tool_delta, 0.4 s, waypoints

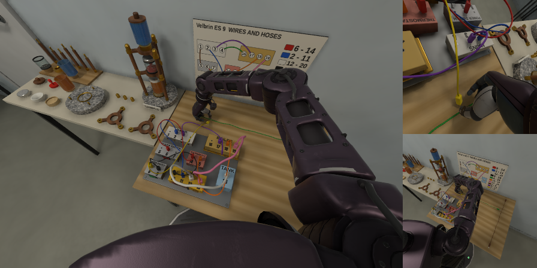R 21 543 434, 48 87 8, -87 49 -6, 15, tips 13 20 104, 13 58 105, 6 37 62, -8 34 56, -18 33 50. Base. Head -5 57. Camera 579, 0 84 54, 100 0 0

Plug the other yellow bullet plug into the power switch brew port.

R511501511503501498501t500500500i500500500m500500499r500500500l500500499 B500500500 E499500
